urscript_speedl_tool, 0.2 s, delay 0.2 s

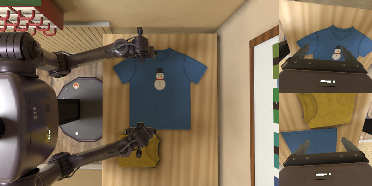R -18 1159 -149, 0 100 0, -100 0 -1, 110. L -9 1158 215, 4 100 0, 100 -4 -2, 110. Base. Camera 2092, -2 100 3, 100 2 0

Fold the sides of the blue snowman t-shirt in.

speedl(in_tool([0.000, 0.000, 0.000, 0.00, 0.00, 0.00]), a=5) # right
rq_move(0) # right
speedl(in_tool([0.002, -0.006, 0.002, 0.00, 0.00, 0.00]), a=5) # left
rq_move(0) # left
set_base([0.000, 0.000, 0.00])
